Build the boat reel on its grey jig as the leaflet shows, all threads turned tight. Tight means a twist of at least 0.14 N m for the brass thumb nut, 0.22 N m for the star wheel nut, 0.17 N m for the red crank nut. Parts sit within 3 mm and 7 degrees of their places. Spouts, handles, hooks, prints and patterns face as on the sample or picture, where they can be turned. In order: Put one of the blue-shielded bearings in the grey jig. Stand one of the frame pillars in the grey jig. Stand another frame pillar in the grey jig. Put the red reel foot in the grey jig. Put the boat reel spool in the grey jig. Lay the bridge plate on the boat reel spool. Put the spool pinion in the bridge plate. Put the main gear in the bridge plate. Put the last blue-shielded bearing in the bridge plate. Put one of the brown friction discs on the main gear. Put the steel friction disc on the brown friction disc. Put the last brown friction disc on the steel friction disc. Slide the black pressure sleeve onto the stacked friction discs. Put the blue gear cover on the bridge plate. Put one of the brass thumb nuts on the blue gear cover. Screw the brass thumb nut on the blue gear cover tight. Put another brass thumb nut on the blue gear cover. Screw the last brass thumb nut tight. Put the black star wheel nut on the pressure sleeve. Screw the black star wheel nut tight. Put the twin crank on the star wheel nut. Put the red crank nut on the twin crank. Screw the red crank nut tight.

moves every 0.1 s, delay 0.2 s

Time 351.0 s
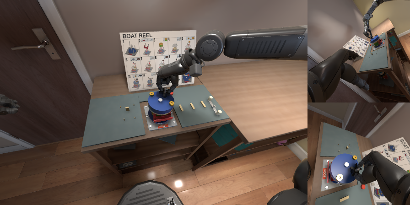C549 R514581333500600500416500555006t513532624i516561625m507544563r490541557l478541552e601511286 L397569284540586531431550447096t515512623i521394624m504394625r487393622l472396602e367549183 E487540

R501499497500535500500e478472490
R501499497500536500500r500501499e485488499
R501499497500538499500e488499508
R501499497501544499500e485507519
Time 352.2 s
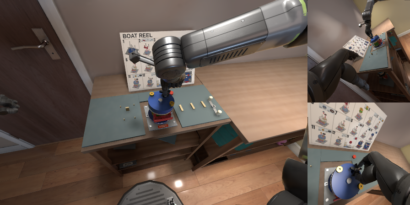C549 R515581331500600500551500586006t513532623i515562625m507545563r490543556l478542551e575503296 L397569284540587531431550447096t515512623i521394624m504394625r487393622l472396602e367549183 E487540

R499498498500536500500
R499498498500536499500
R499498498500537499500e470499503
R498498498500537499500
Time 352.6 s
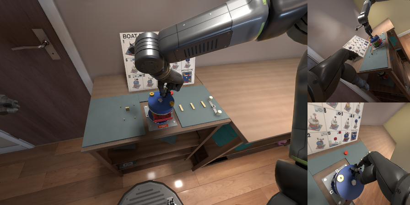C549 R515581331499600500585500553006t511532623i515561625m507545563r490543556l478542551e563503298 L397569284540587531431550447096t515512623i521394624m504394625r487393622l472396602e367549183 E487540

R498498498500536500500t510518494e475501502
R498498498499537500500
R498498498499536500500
R498498498499531500500
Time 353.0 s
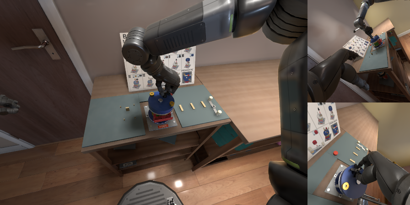C549 R514581331500600500600500501005t508533623i516562625m507545563r490543556l478542551e554503299 L397569284540587531431550447096t515512623i521394624m504394625r487393622l472396602e367549183 E487540

R498498497500524501500t514518494
R498498497500514501500
Rt517518494
R498498498499502500500
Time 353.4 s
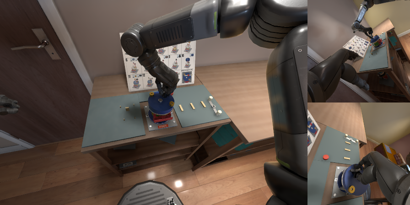C549 R514581331500600501597500475005t507533622i517562625m507545563r490543556l478542551e552506301 L397569284540587531431550447096t515512623i521394624m504394625r487393622l472396602e367549183 E487540

hold
Rt519518494
R501499499500500500500
hold
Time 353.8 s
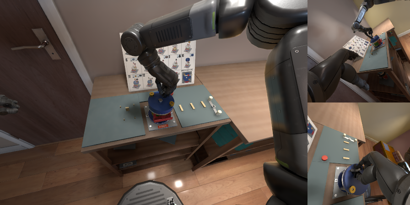C549 R514581331501600500597500474005t507534622i517562625m507545563r490543556l478542551e551506301 L397569284540586531431550447096t515512623i521394624m504394625r487393622l472396602e367549183 E487540

hold
hold
hold
hold
hold
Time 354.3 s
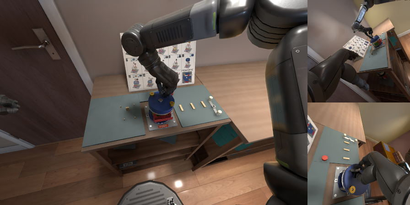C549 R514581331501600501597499475005t507533623i517561625m507545563r490543556l478542551e552506301 L397569284540586531431550447096t515512623i521394624m504394625r487393622l472396602e367549183 E487540

hold
R499498498500495501500
R498498498499489501500t513514496i501487496
R498498498499487501500t504505499i500495499
R499498498499488501500t499500500i500501500
R499498498500492501500t498499500
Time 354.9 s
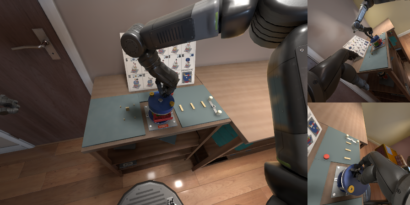C549 R514581331500600500599500486006t509533623i517562625m507545563r490543556l478542551e553506301 L397569284540587531431550447096t515512623i521394624m504394625r487393622l472396602e367549183 E487540

Rt498498500i500501500
Rt499497500i500501500
Ri500500499
hold
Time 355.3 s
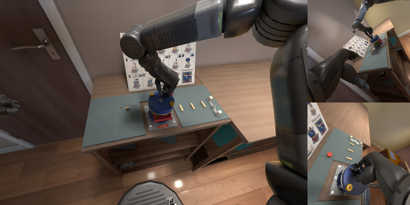C549 R514581331499600500600501493010t507530623i517566625m507545563r490543556l478542551e554505300 L397569284540586531432550447096t515512623i521394624m504394625r487393622l472396602e367549183 E487540

hold
hold
hold
hold
hold
hold
hold
Ri500498500
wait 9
Ri499498499
hold
hold
hold
hold
hold
Ri500498500
hold
hold
hold
hold
hold
hold
Ri500497499
hold
Ri501497499
Rt500497500i501500500m500500501r500500501
Rt504494501i500504500m500499505r500498503l500499501
Rt505494501i498505500m500499506r500498506l501498505
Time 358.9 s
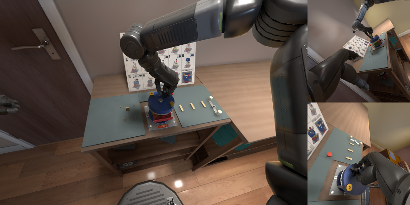C549 R514581331499600500600501493012t507528623i517566625m507545563r490542556l478542551e554505300 L397569284540586531431550447096t515512623i521394624m504394625r487393622l472396602e367549183 E487540

Rt506496501i498506501m500500506r500499504l500499504
R502497499i498505501m500500506r500500503l500499503
R502488500t503499500i498504500m500499505r500500502l501498503
R502477500500500500500t503499500i499500500r500500502
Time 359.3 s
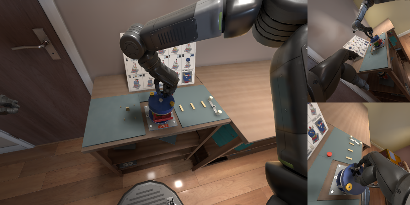C549 R514580331499600500600501493020t512523624i515572626m507544570r490541561l478540555e554505300 L397569284540586531432550447096t515512623i521394624m504394625r487393622l472396602e368549183 E487540

R501473500t503500500i500497500r500500502l501499502
R501477499m500500501r500500502
R501486499r500500502l500501501
Rt499500500r500500502
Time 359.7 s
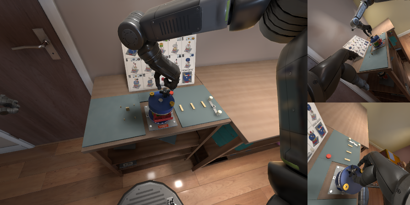C549 R514572331499600500600501493020t516522624i515571626m507543574r490540564l479538558e555502298 L397569284540586531431550447096t515512623i521394624m504394625r487393622l472396602e367549183 E487540

Rl500501501
R502499500
Rl500500501
Ri500502500m500500501
Rt500492502i501510502m499501512
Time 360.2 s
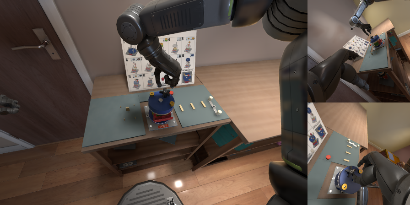C549 R514571331499600500600501493020t515522624i515571626m507543574r490540566l479539559e555502298 L397569284540586531431550447096t515512623i521394624m504394625r487393622l472396602e367549183 E487540

Rt500480502i503522502m498512533
Rt500471499i506528499m498539546
Rt501474497i505521497m498557536
Ri506512497m502543517
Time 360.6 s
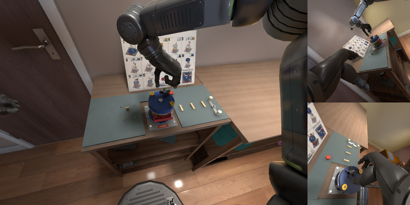C549 R514571331499600500600501493056t515504626i518593627m505556609r490540566l479539560e555502298 L397569284540586531431550447096t515512623i521394624m504394625r487393622l472396602e368549183 E487540

Rm502526502
Rm502511499
hold
R504495500500497500500t500505501i500494501m500493500
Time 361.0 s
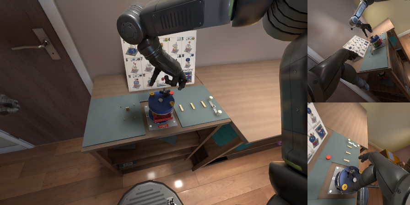C549 R514571331499600500600501493096t515488623i524605624m506603626r490540566l479539560e555502298 L397569284540586531431550447096t515512623i521394624m504394625r487393622l472396602e368549183 E487540

R509488501500491500500t500511501i500488501m500488500
R521486505500484500500t499514501i500488500m500488500e522490491
R536491509500477500500t499513500i500489500m500488500e538492489
R548500513500472500500t500512500i500489500m500488500e552498489
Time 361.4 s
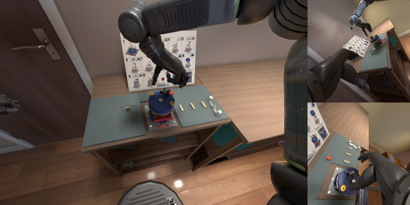C549 R519567332500600500600500507077t515501624i524592625m506593625r490540566l479539560e559500296 L398569284540586531432550447096t515512623i521394624m504394625r487393622l472396602e368550183 E487540

R554508515500468500500t500513500i500488500m500488500e562507489
R555513516500467500500t500513500i500489500m500488500
R554517515500466500500t500511500i500488500m500488500e572528488
R553520515501466500500t500510500i500489500m500490500e575542487
